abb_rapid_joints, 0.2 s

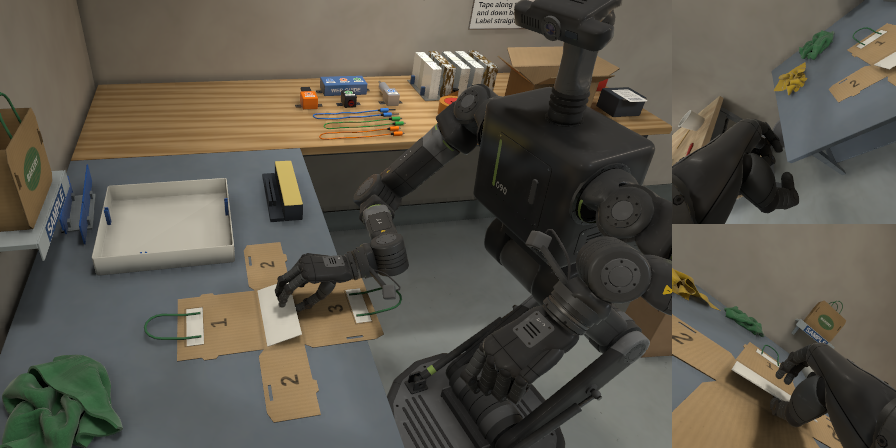R joints 40 19 -65 108 -33 -83 74, 539 -54 35, 62 -10 -78, 77 -12 63, 27, tips 15 25 124, 24 67 126, 6 67 125, -10 40 66, -22 40 59. L joints 36 97 -17 132 80 -68 43, 382 359 203, 0 0 -100, -100 0 0, 18, tips 17 -24 107, 17 -70 107, 6 -44 75, -10 -40 66, -22 -39 60. Torso joints 241. Base. Camera 790 703 799, -33 -74 -58, -93 37 5
T_ROB_R: MoveAbsJ [40.3,19.3,-65.2,107.9,-32.6,-83.5,74.3], vmax, fine, tool0;
T_ROB_R: g_MoveTo 27.1;
T_ROB_R: Set_thumb [15.0,25.2,124.3];
T_ROB_R: Set_index [24.2,67.3,125.5];
T_ROB_R: Set_middle [6.1,67.2,125.2];
T_ROB_R: Set_ring [-9.6,40.2,66.3];
T_ROB_R: Set_little [-21.8,39.5,59.2];
T_ROB_L: MoveAbsJ [36.5,97.1,-17.0,131.7,79.9,-68.4,43.2], vmax, fine, tool0;
T_ROB_L: g_MoveTo 18.1;
T_ROB_L: Set_thumb [16.6,-23.9,106.7];
T_ROB_L: Set_index [17.2,-70.3,107.5];
T_ROB_L: Set_middle [6.4,-43.8,74.6];
T_ROB_L: Set_ring [-10.1,-40.2,66.3];
T_ROB_L: Set_little [-21.7,-39.2,59.7];
Set_torso [241.4];
Set_base [0.0,0.0,0.0];

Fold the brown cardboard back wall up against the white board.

T_ROB_R: MoveAbsJ [40.4,18.8,-63.5,109.7,-27.9,-85.9,71.3], vmax, fine, tool0;
T_ROB_R: Set_thumb [15.1,26.0,124.3];
T_ROB_R: Set_index [24.1,67.3,125.5];
T_ROB_R: Set_middle [6.0,66.9,125.3];
T_ROB_R: Set_ring [-9.7,40.4,65.9];
T_ROB_R: Set_little [-21.7,39.5,59.3];
T_ROB_L: g_MoveTo 18.2;
T_ROB_L: Set_thumb [16.5,-24.0,106.7];
T_ROB_L: Set_index [17.2,-70.2,107.4];
T_ROB_L: Set_middle [5.6,-43.8,74.4];
T_ROB_L: Set_ring [-10.2,-40.1,66.7];
T_ROB_L: Set_little [-21.5,-39.3,59.6];
Set_base [0.1,-0.1,0.0];
